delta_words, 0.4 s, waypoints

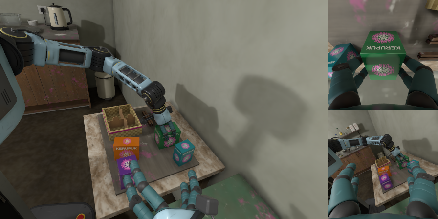R 27 306 195, -22 16 96, 92 36 16, 112, tips 19 -66 131, 19 66 131, -19 66 131, -19 -66 131. L 64 511 570, 33 93 14, -39 0 92, 65, tips 19 40 131, 19 -41 131, -19 -41 131, -19 41 131. Base. Camera 1360, 6 57 82, 99 -10 0

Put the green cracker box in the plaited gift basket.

R right 0 tipaway 0 L left 8 up 53 away 4 tipaway 0 close 15t500488499i500521498m500521497r500479497 B500500500
